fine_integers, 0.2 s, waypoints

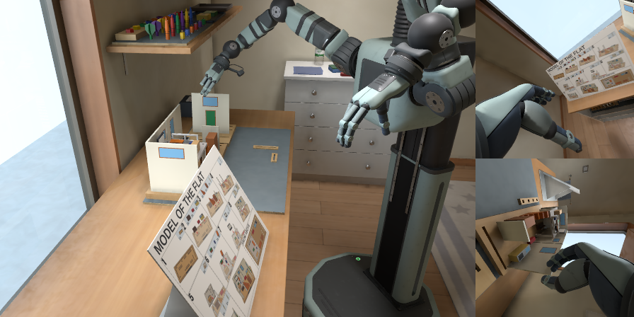R 502 -521 992, 54 -20 -82, 47 88 9, 15, tips 12 25 105, 20 53 106, 6 53 106, -8 34 55. L 434 356 1160, 0 0 -100, -100 0 0, 81, tips 13 10 103, 18 -89 104, 3 -89 105, -11 -90 102. Base. Camera 882 907 1458, -30 -84 -46, -94 34 -1
50208,-52071,99239,6527,24458,-764,1547,1218,2510,10462,1950,5333,10560,579,5302,10558,-808,3380,5537,43365,35601,116043,22202,-22211,-26,8060,1262,1028,10332,1774,-8899,10427,335,-8948,10526,-1055,-9014,10208,0,0,0

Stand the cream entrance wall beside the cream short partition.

46015,-59893,98035,6719,24373,-885,1542,1229,2540,10457,1948,5339,10559,576,5262,10554,-810,3392,5485,43391,35659,116021,22206,-22210,-8,8060,1261,1028,10332,1774,-8899,10427,335,-8948,10526,-1055,-9013,10208,-18,0,0
